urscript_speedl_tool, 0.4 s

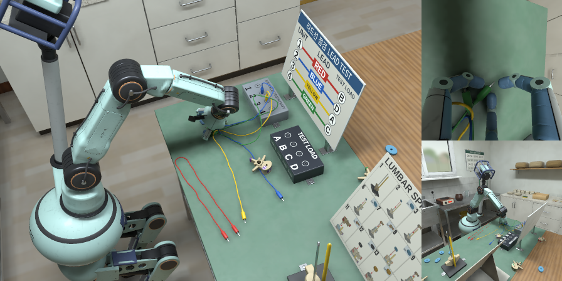R -148 1315 1238, -38 86 35, 28 -25 93, 26, tips 0 -22 132, 18 10 132, -18 10 132. Base. Camera 1322, -7 74 66, 100 10 0

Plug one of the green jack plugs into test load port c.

speedl(in_tool([-0.011, -0.006, -0.012, -0.05, 0.13, -0.05]), a=5)
rq_move(207)
set_thumb([0.000, 0.003, -0.002])
set_index([0.000, 0.000, 0.000])
set_middle([0.000, 0.000, 0.000])
set_base([0.000, 0.000, 0.000])
